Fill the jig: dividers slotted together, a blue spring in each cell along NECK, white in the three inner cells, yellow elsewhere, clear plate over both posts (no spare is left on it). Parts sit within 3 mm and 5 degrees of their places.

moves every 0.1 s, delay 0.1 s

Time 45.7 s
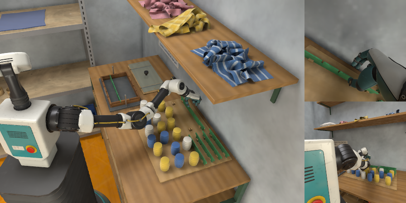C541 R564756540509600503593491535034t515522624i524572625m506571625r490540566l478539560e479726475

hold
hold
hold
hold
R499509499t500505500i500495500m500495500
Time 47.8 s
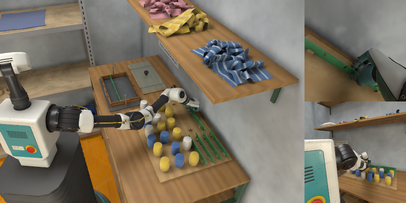C541 R565770540509600503593490535000t515538624i523552625m505552625r490540565l479539559e476729476

Rr500500497l501500497
hold
Rr500500497l500500498
Rm499484490r500500497l500500498
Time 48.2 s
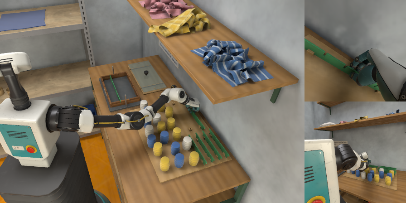C541 R565770540509600503593490535000t516538624i528550624m506551624r490540561l479539555e476729476

hold
Rr500501497l500501498
R497497498
hold
Ri492485492r500501499l500501499
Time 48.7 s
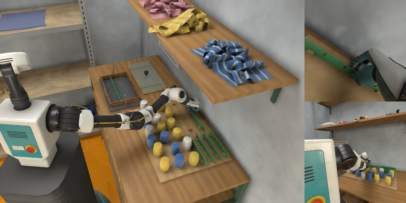C541 R565770540509600503593490535000t516538624i527551624m506551625r490541558l479540553e476729476

hold
hold
Rt505534481i496483492r499501499l502497502
Rt506534481
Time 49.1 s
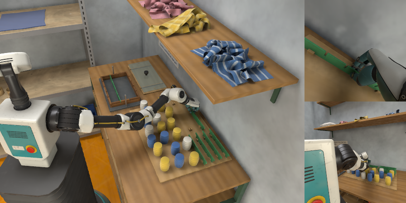C541 R565770540509600503593490535000t515539623i522552625m506552625r490542557l479540552e477729476

hold
hold
Rl501500501
Rt505534481
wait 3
R498488498
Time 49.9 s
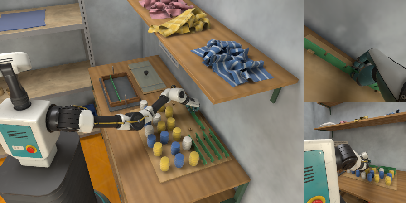C541 R565770540509600503593490535000t515539623i523552625m506552625r490542557l479538554e477729476

R498478498
R498466498
R495460500
R484457507
